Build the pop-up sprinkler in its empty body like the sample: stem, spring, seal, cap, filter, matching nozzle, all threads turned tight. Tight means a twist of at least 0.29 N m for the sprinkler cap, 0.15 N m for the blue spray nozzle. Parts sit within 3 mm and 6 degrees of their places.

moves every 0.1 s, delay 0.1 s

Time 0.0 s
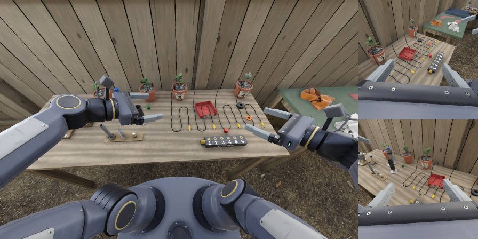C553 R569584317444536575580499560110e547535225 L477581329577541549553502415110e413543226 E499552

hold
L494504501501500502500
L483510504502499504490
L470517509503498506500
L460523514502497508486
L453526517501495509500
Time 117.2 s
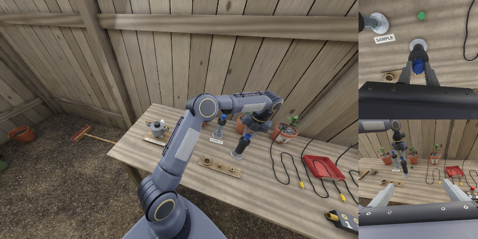C543 R608588238515536592599499484110e526539190 L594630355500600500582501443035e519564334 E546543

hold
hold
hold
L499501500500499500500
L499510500500496500500
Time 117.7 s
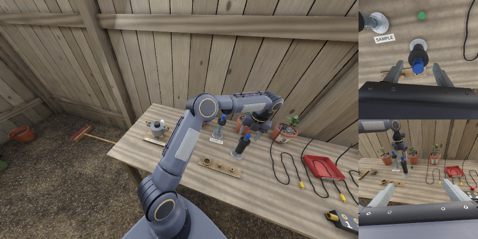C543 R608588238515536592599499484110e526539190 L594630355499600500582501443067e519564334 E546543

L499520500500493500500
L499524500500492500500
L499521499500493500500
L499513499
L499505499500498499500
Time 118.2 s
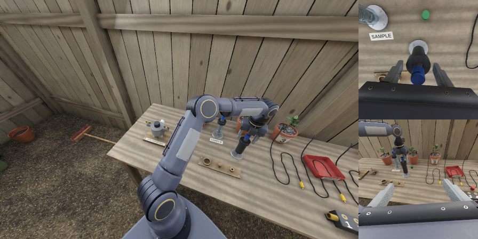C543 R608588238515536592599499484110e526539190 L594639355499600500588501452067e520566335 E546543

hold
L499498500500500500479
hold
hold
hold
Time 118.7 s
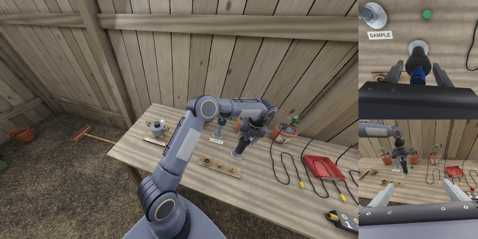C543 R608588238515536592599499484110e526539190 L594641355499600500588500453066e520566336 E546543

hold
hold
L499499499500501500500
L499499499500507500500
L499499499500514500500
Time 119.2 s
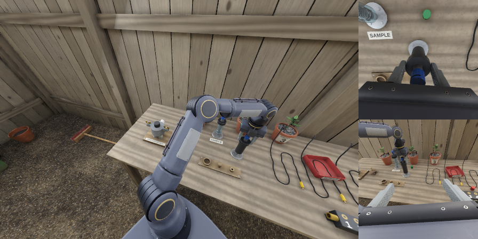C543 R608588238515536592599499484110e526539190 L594641355499600500588501452055e520566336 E546543

L499499499500518500500
L499499500500520500500
L499499500500520500500
L499500500500519500500
L499500500500513500500
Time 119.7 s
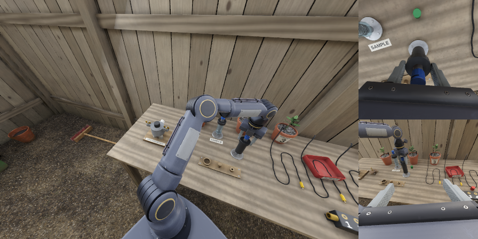C543 R608588238515536592599499484110e526539190 L594641355499600500571501430056e520567337 E546543

hold
hold
L499499500500501500515
hold
hold
hold
